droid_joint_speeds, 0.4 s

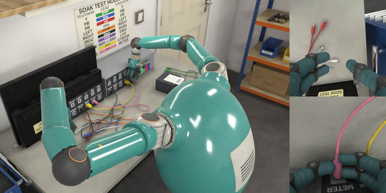R joints 96 62 -83 65 107 -76 -73, 602 -301 881, 0 16 -99, -7 98 16, 4, tips 0 -12 128, 12 9 130, -12 11 131. L joints 105 119 -69 125 114 -90 -71, 340 394 1070, 12 -4 -99, 25 97 -1, 26, tips 0 22 146, 12 -21 147, -12 -21 147. Torso joints 442. Base. Camera -375 787 1785, 52 -63 -57, -77 -63 1

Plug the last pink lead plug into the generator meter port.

[-0.01, 0.02, 0.00, 0.05, -0.03, 0.06, 0.07, 1.00, 0.000, 0.000, 0.000, 0.000, 0.000, 0.000, 0.000, 0.000, 0.000, 0.00, 0.00, 0.00, 0.00, 0.00, 0.00, 0.00, 0.79, 0.000, 0.000, 0.000, 0.000, 0.000, 0.000, 0.000, 0.000, 0.000, 0.000, 0.000, 0.000, 0.000]
